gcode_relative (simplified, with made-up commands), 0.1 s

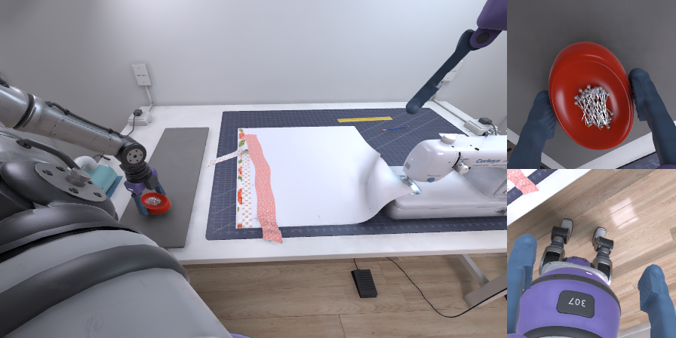R 444 27 487, 0 0 -100, 0 -100 0, 100. L 218 619 52, 0 1 -100, 92 38 0, 71. Camera 101 57 613, 55 51 -67, 68 -73 0

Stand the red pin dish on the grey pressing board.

T2 G91 G1 X-0.4 Y0.2 Z-6.4 A0.0 B0.0 C0.0 S56.1
